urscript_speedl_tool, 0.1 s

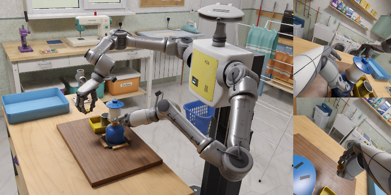R -253 632 1232, -1 100 0, -81 -1 -59, 18, tips 16 32 134, 26 65 135, 6 67 136, -11 46 60. L -77 626 1159, -55 47 69, 78 0 63, 59, tips 10 1 134, 16 -103 135, 7 -47 80, -11 -44 72. Base. Camera 818, 2 41 91, 100 -4 0

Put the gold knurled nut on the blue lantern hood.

speedl(in_tool([0.111, -0.104, -0.164, 0.00, 0.01, -0.42]), a=5) # right
rq_move(247) # right
set_thumb([0.000, 0.000, 0.000]) # right
set_index([0.000, 0.000, 0.000]) # right
set_middle([0.000, 0.000, 0.000]) # right
set_ring([0.000, 0.000, 0.000]) # right
speedl(in_tool([0.000, 0.000, 0.000, 0.00, 0.00, 0.00]), a=5) # left
rq_move(107) # left
set_thumb([0.000, 0.000, 0.000]) # left
set_index([0.000, 0.000, 0.000]) # left
set_middle([0.000, 0.000, 0.000]) # left
set_ring([0.000, 0.000, 0.000]) # left
set_base([0.000, 0.000, 0.00])
